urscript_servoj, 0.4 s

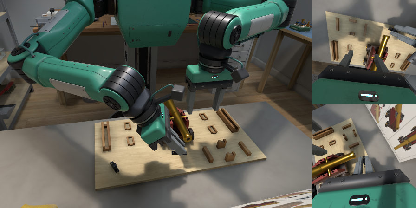R joints 67 34 -64 80 -89 66 -36, 729 -112 85, 20 61 -77, 95 -31 0, 9. L joints 93 11 -91 75 -87 90 61, 650 -16 135, 0 1 -100, -6 -100 -1, 68. Torso joints 520. Base. Camera 1054 -293 462, -78 27 -57, 30 95 5
servoj([1.1779, 0.5886, -1.1089, 1.3881, -1.5568, 1.1460, -0.6201]) # right
rq_move(235) # right
servoj([1.6301, 0.1954, -1.5926, 1.3125, -1.5149, 1.5791, 1.0573]) # left
rq_move(98) # left
set_torso([0.520])
set_base([0.000, 0.000, 0.0000])

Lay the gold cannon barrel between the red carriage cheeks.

servoj([1.2317, 0.6350, -1.1388, 1.5493, -1.7585, 1.0943, -0.1520]) # right
rq_move(254) # right
servoj([1.6205, 0.3175, -1.5975, 1.3093, -1.5259, 1.5763, 0.9330]) # left
set_base([0.000, 0.000, -0.0005])
